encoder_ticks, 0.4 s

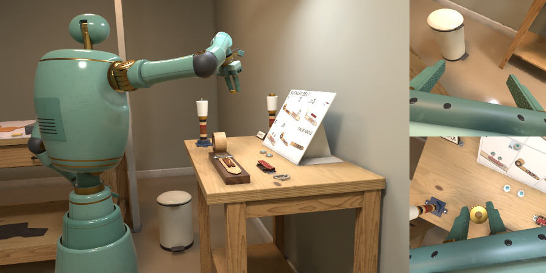R joints 118 82 -92 106 -129 110 -3, 465 -469 1145, 36 -7 -93, -16 -99 1, 30. L joints -22 4 1 75 134 -21 -138, 295 226 600, 81 -22 -54, -33 -94 -12, 110. Torso joints 340. Base. Camera -841 -1236 1201, 80 58 -17, 58 -81 -4
3396,2979,1005,3254,578,3297,2018,30,1800,2090,2056,2897,3575,1810,482,110,340,0,0,2048

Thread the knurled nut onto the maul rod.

3425,2851,979,3319,602,3295,2179,20,1796,2093,2052,2906,3573,1817,485,110,337,0,0,2048
